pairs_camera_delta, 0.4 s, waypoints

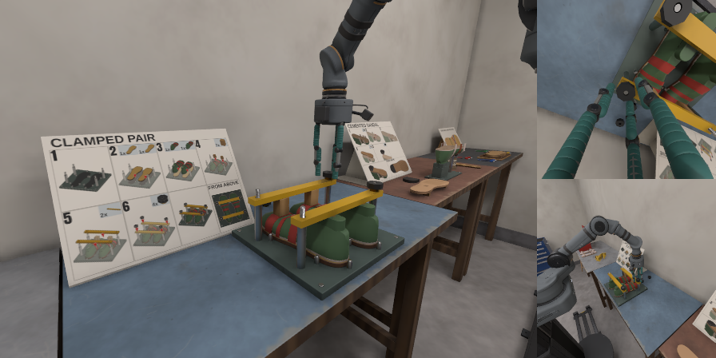R 175 -22 721, 0 97 26, 34 25 -91, 46. Base. Camera 311, 0 -97 -26

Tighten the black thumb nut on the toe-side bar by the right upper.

position x=-1 y=+0 z=+0 rotation rx=-0.2 ry=+0.8 rz=+0.1 grip=-18 | base forward=+0 left=+1 turn_left=+0.0
